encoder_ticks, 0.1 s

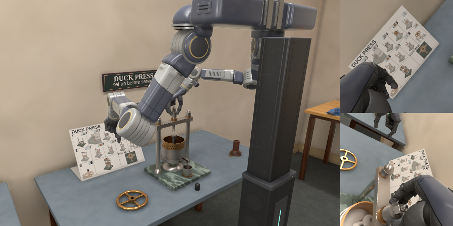R joints 43 55 -84 83 74 -59 -34, 509 -84 351, 0 0 -100, 40 92 0, 22, tips 14 29 124, 24 66 126, 5 65 126, -9 40 59, -21 40 54. L joints 76 38 -90 90 41 -53 -5, 500 263 288, 0 0 -100, -95 30 0, 31, tips 15 -15 124, 15 -78 125, 7 -44 74, -10 -40 66, -21 -40 59. Torso joints 836. Base. Camera -518 770 740, 75 -60 -28, -62 -78 2
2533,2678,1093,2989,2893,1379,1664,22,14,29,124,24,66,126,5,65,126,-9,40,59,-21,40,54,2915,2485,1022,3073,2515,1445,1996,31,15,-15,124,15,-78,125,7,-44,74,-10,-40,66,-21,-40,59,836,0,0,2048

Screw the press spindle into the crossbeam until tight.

2565,2623,1072,3095,2622,1391,2042,7,18,49,118,22,54,122,5,55,122,-10,41,58,-21,41,53,2916,2484,1021,3074,2514,1446,1996,31,15,-15,125,15,-79,125,7,-43,73,-10,-40,65,-21,-40,59,836,0,0,2048
